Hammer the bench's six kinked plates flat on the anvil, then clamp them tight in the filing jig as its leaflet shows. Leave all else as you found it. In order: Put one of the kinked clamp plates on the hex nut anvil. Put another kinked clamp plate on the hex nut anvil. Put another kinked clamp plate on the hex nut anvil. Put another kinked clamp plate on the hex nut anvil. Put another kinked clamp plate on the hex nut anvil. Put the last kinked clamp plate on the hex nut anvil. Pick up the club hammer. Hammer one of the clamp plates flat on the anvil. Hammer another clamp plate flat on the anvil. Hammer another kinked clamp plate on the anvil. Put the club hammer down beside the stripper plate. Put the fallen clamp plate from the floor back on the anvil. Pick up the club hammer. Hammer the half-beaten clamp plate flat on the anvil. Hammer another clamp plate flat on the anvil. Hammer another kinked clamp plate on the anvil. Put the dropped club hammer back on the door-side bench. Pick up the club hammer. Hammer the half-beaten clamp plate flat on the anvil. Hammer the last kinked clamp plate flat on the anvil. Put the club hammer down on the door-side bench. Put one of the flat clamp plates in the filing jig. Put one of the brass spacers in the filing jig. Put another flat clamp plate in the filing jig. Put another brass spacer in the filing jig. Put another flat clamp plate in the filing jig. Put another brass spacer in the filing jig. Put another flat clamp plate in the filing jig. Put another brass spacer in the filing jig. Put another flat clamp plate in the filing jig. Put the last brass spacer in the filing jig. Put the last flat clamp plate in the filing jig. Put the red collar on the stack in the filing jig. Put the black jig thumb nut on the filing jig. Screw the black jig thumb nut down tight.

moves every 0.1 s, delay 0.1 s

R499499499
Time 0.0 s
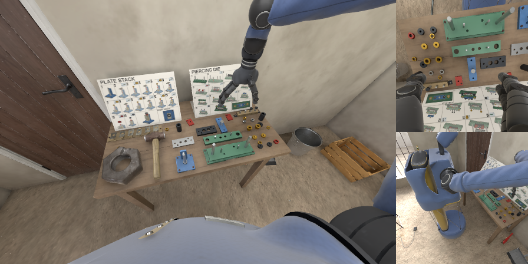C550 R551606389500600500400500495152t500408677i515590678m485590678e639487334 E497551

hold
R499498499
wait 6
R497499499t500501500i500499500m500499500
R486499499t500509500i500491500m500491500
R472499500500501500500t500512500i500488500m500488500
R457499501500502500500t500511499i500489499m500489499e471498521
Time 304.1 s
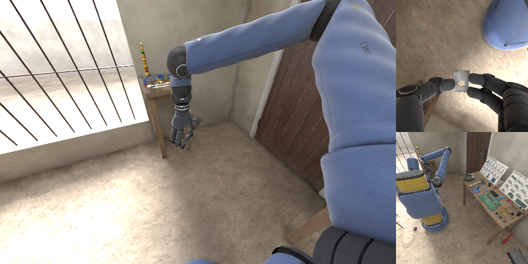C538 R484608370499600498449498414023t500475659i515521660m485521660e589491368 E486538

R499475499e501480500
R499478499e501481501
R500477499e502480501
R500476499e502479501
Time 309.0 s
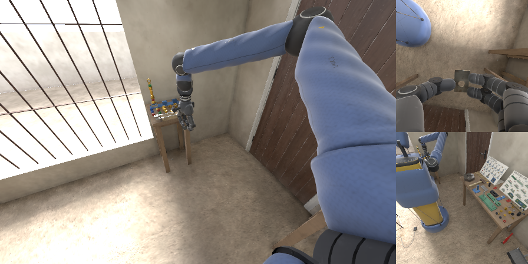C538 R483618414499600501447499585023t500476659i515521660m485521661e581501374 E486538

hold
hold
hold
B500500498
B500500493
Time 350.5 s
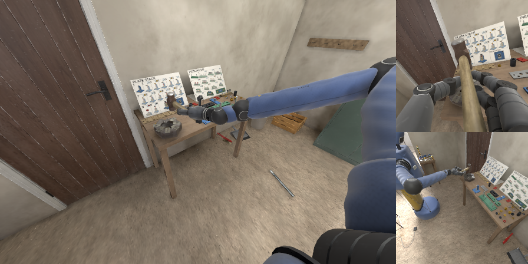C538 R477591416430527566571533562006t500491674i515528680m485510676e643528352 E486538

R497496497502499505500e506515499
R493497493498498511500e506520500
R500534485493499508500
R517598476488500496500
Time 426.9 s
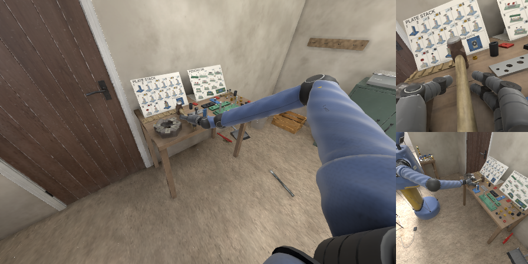C538 R476634470444530577582535545038t500469677i515530678m485529678e613546374 E486538

Ri500495500
Rt500505500i500495500m500495500
Rt500505500i500495500m500495500
Rt500505500i500495500m500495500
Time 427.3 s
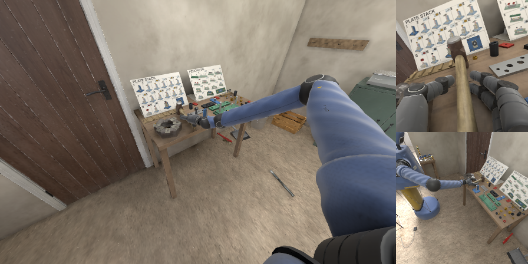C538 R476634469444530577582535545025t500475677i515524678m485523678e613546374 E486538

Rt500505500i500495500m500495500
Rt500505500i500495500m500495500
Rt500501500i500495500m500495500
Rt500499500i500499500m500495500
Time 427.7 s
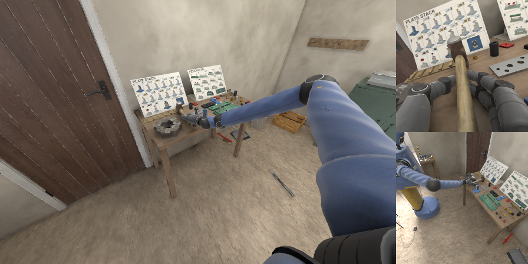C538 R476634469444530577582535545019t500478677i515520678m485518678e613546374 E486538

Rt500503499i500498499m500499499
Rt500508498i500497499m500498499
Rt500511497i500495498m500497498
Rt500508497
Ri500494498m500495498
Ri500493498
Rt500507498
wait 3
Rt500514495i500488496m500490497
Rt500522490i500481493m500483494
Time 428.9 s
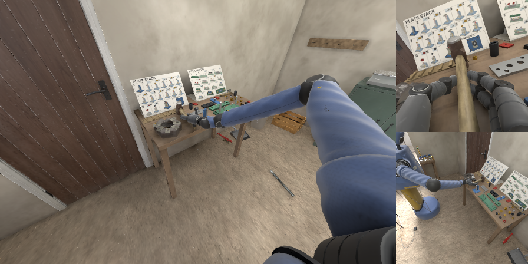C538 R476634469444530577582535545014t500481676i515519678m485516678e614546374 E486538

Rt500526488i500478491m500480492
Ri500477491
Rt500525488
hold
R500495499
R500481499500499500500
R500464499500498500500e509481494
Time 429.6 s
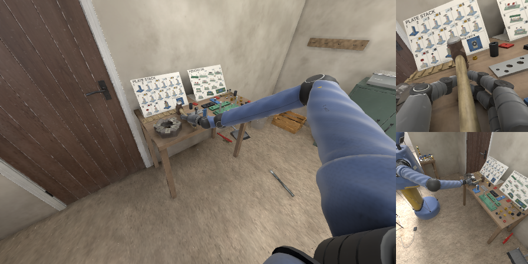C538 R476632469444530577582535546012t500482676i515520678m485515677e614545373 E486538

R500446497500497501500e512472491
R498429496501496502500e515468488
R496427484502495503500e520472485
R495436471502494504500e521479484
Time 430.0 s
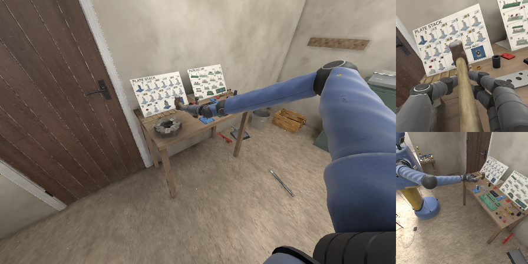C538 R476610466440533573580536548012t500483676i515521679m485516677e621530368 E486538

R492454456503494504500e521489485
R491470447503494504500e519497487
R489479440503494504500e520503488
R489481438503494504500e518505489
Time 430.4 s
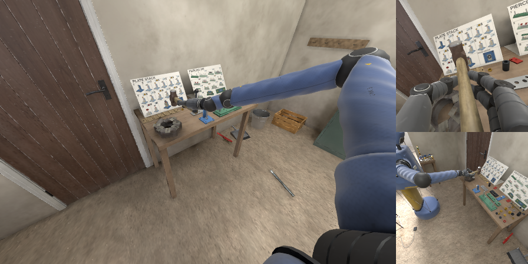C538 R473598446434533568575538554012t500483676i515521679m485516677e629523361 E486538

R488482438503494504500e517506490
R489483439503494504500e514505491
R490484444503495504500e511507493
R490485449503496504500e509508495
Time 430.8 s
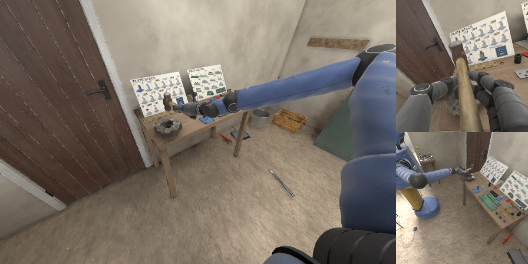C538 R469593421429532563570539559012t500483676i515521679m485516677e633521358 E486538

R492488459e508510497
R493489468503498504500e506510498
R495491481
hold
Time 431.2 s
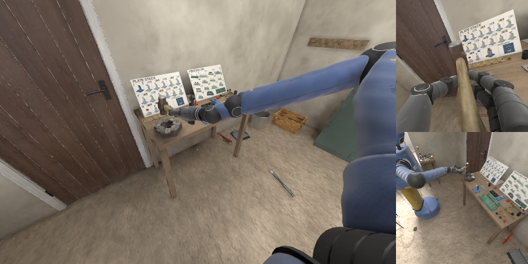C538 R467590408427532561569540561012t500483676i515521679m485516677e634520357 E486538

hold
hold
hold
R499495498504500504500
R499495498505500505500
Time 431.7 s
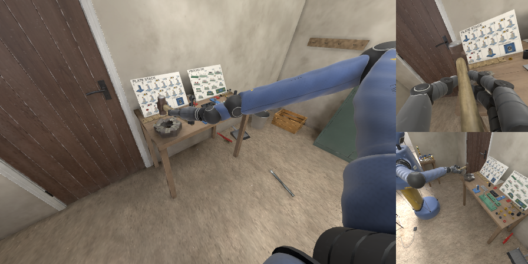C538 R467590408427531561568540561012t500483676i515521679m485516677e634520357 E486538

R497496497505501505500
R494495494506502504500
R500532487502503499500e492519511
R514598478493502490500e491534515
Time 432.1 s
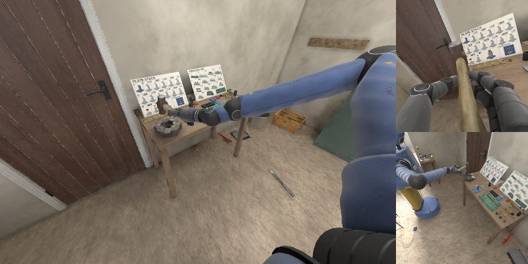C538 R466590407428528564569539561012t500483676i515521679m485516677e632523359 E486538

R513580483494500493500e498532510
R494466504506500506500e508505496
R483400516512500513500e512480488
R485420509510500510500e508487491
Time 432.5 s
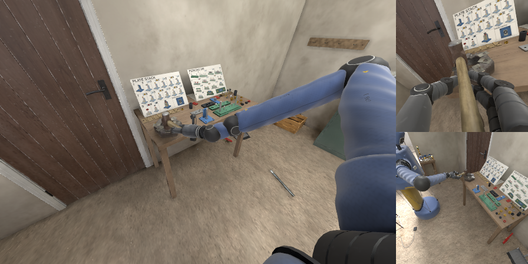C538 R468602405430532564571538558011t500486675i515523679m485516678e631523359 E486538

R501511493501500500500e505516501
R517595482491500491500
R515578486493500493500
R493463505506500506500e505498496
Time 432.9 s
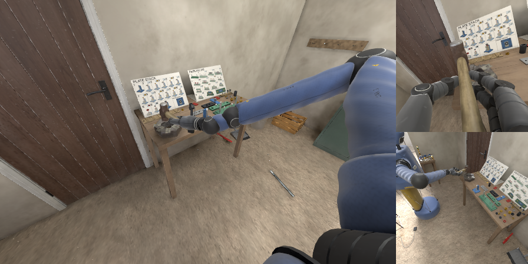C538 R471616403432540562574537557010t500486675i515523679m485513677e631532363 E486538

R481398515513500513500e505472490
R483417509e507482491
R501511492501499500500e506516500
R518595483492500491500e501539510
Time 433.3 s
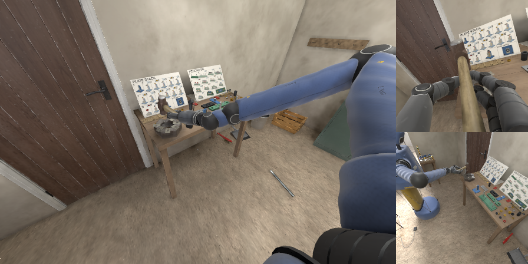C538 R467594406429529565571538560009t500487674i515525680m485513677e632522361 E486538

R515577487e500534509
R493461506507500506500e509501495
R480397514513500513500e510478489
R483417508e509486491
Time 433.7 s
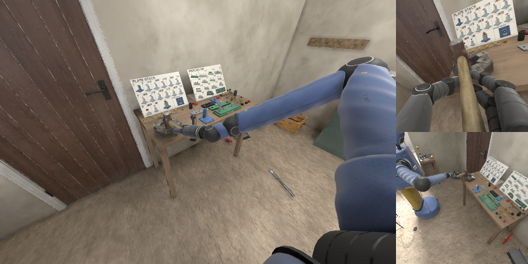C538 R468602405430532564572538558007t500488674i515526680m485511676e630523359 E486538

R500508493501499500500e506515500
R518595483491500491500
R515577487493500493500
R493462505507500506500e506498496
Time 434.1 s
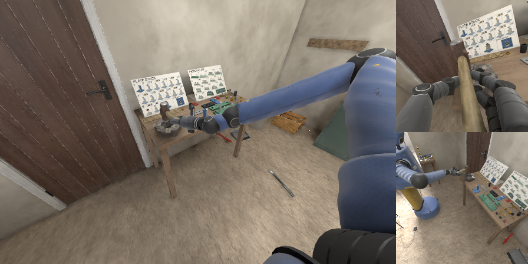C538 R471615403432540562574538556007t500488674i515526680m485509675e631532363 E486538

R480397515514500513500e505472491
R483416509e506481492
Re507506497
R499493500e507513499
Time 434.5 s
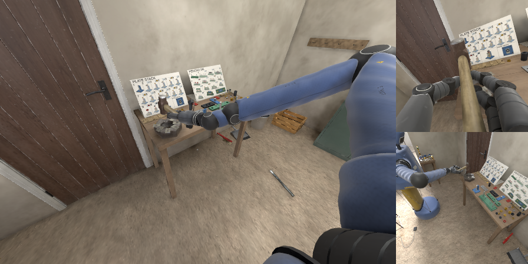C538 R466591407429527565570538560006t500489674i515527680m485509675e632522360 E486538

Re505512500
R498492498504500503500e506512500
Re506512500
R497493497504499503500e506513500
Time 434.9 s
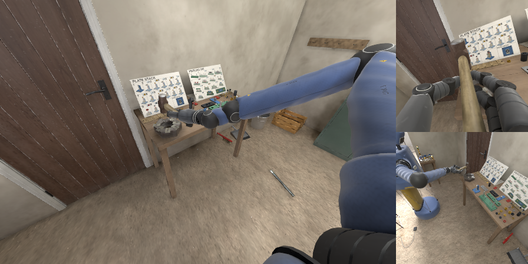C538 R466590407429527565570539560006t500489674i515527680m485509675e631521359 E486538

R498495498504499503500e504513501
R499496499504500503500e506514501
Re506515501
R498495498e506515501
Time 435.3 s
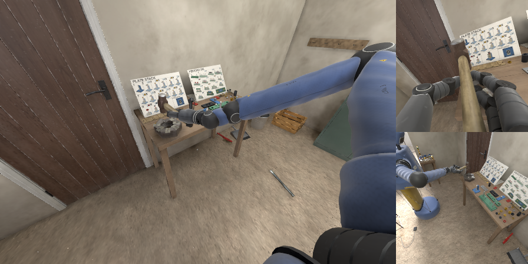C538 R466590407429526565570539560006t500489674i515527680m485509675e631521359 E486538

Re506513501
Re506513501
R490496499e498512506
R476497501503499503500e483509515
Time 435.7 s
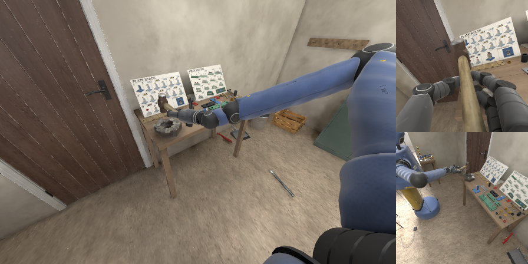C538 R466590407429526565570539560006t500489674i515527680m485509675e630521360 E486538

R464499502e472508521
R462499502502499503500e470507521
R471498500502499503500e479509515
R486494499e494511508
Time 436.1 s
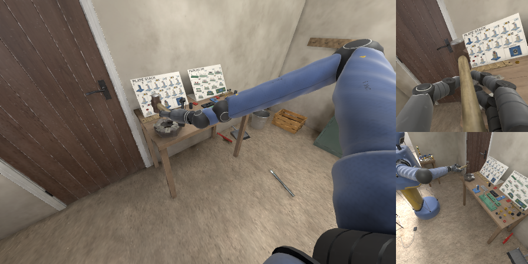C538 R453591408428527564569540561006t500489674i515527680m485509675e617518367 E486538

R505532490499499498500e502523506
R522597478492500490500e500543511
R516578482e500537509
R492465505506500506500e508502497
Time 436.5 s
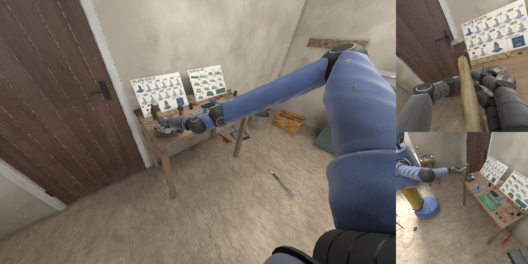C538 R456616404431539561572538557006t500489673i515527680m485509675e615528371 E486538

R479400518513500513500e511477490
R483420511511500510500e508484493
R502513492501500500500e506516502
R520595480491500490500e501539511
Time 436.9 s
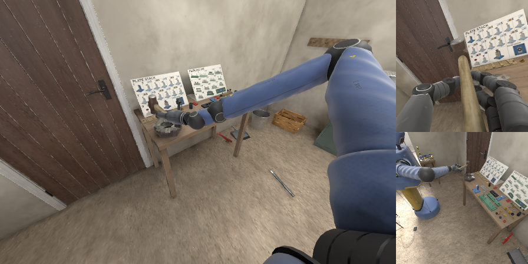C538 R451592408428527564569540561006t500489673i515527680m485509675e616520369 E486538

R517578484493500493500e502534509
R492462506506500507500e509500497
R478400517513500512500e510477490
R482420510511500509500e508483493
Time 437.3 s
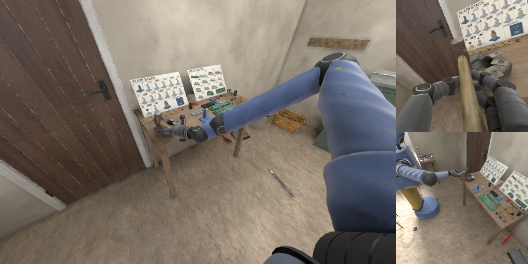C538 R452597408428529564569540560006t500490673i515528680m485508675e615521368 E486538

R502510492501499500500e506514501
R521595481491500491500e501541510
R517577485e501536508
R492463506506500506500e508500497
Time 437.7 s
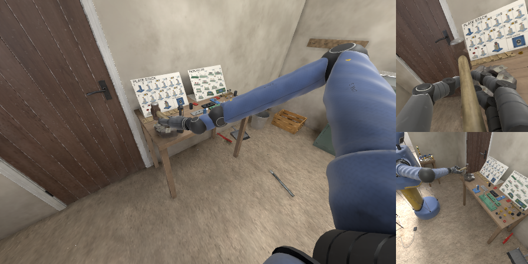C538 R457616404431539561572539557005t500489673i515527680m485507674e615528371 E486538

R478398517513500512500e509475491
R482420510511500509500e507482494
R501511492501499500500e505514502
R520595480491500491500e500540510
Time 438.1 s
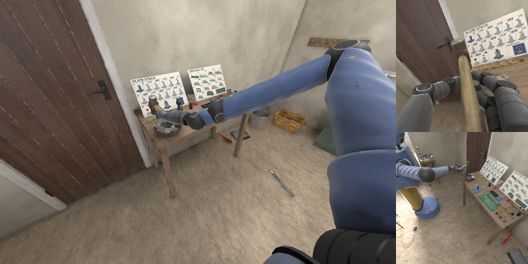C538 R451593408428527564569540561005t500490673i515528680m485508675e616520369 E486538

R517577484e501534508
R492461506507500506500e508500496
R478397517513500512500e510476490
R482419510511500510500e508483493
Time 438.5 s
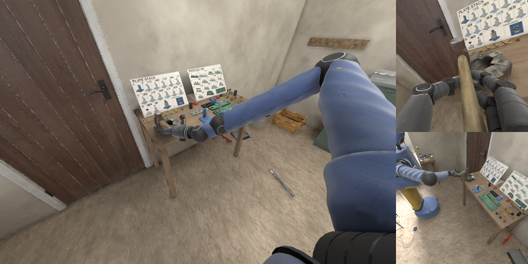C538 R453603406429531563570540559005t500491673i515529681m485508675e615520368 E486538

Re507504498
R499494500e507512501
Re506511501
Re505511502
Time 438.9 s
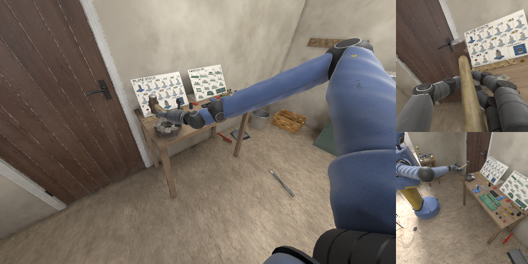C538 R452592409428526564569540561005t500490673i515528681m485507675e616519368 E486538

Re506512501
Re506512501
Re505513501
Re506513501
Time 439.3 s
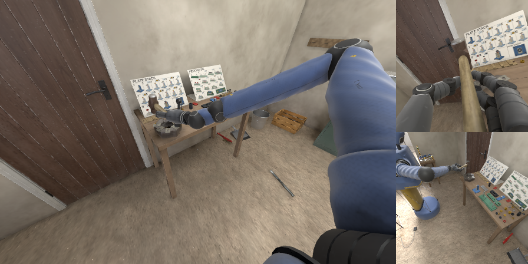C538 R451592408428526564568540561005t500490673i515528681m485507675e616519368 E486538

R498494499503499503500e507513501
R498494499502499503500e509513501
R506531492497499499500e508523503
R520597479490499491500e502541510
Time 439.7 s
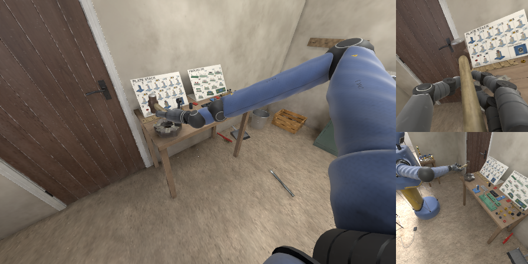C538 R452595408427529562568542560005t500490673i515528681m485507674e617520368 E486538

R516578482e502536508
R492463506507500506500e508502497
R479402518513500512500e509478491
R482420511511500510500e507483493
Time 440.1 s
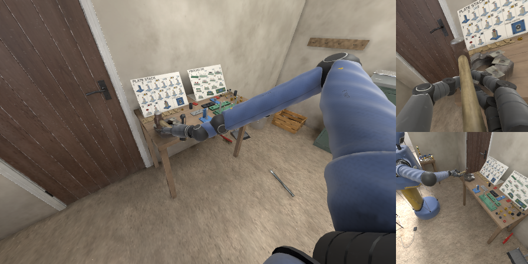C538 R453603407428532561569542559005t500491673i515529681m485508675e616521367 E486538

R502511491501500500500e505514502
R521596479491500490500e500539510
R517577485493500492500e501535508
R492464506506500506500e508502497
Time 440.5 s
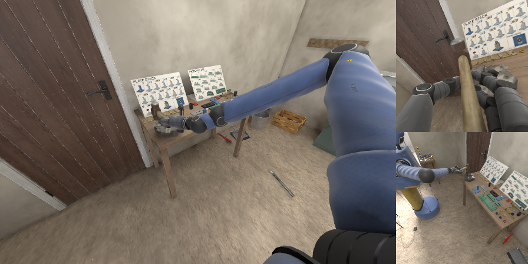C538 R457617404430540559571541557004t500490673i515528680m485506674e616528371 E486538

R478398518513500513500e509477491
R481417511511500510500e507482493
R501510492502499500500e505514501
R520595480491500490500e500538510
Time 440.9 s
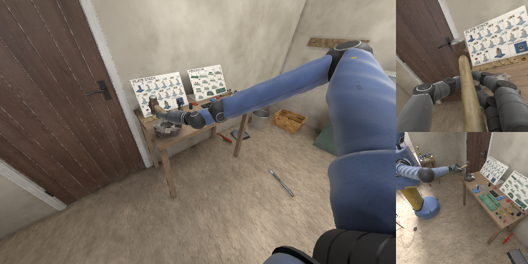C538 R451592409427527562567542561004t500491673i515528681m485506674e617520368 E486538

R517576485493500493500i500469488m500493496e501534508
R492463506506500506500e508501497
R478398517513500513500e510478491
R482418511511500510500e507483493
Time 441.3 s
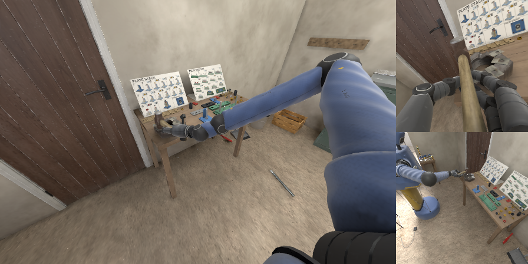C538 R453603407428532561569542559004t500491673i515530681m485507674e616521367 E486538

R494474499e506504498
Re506511500
R499492501504500503500e505510501
Re505511502
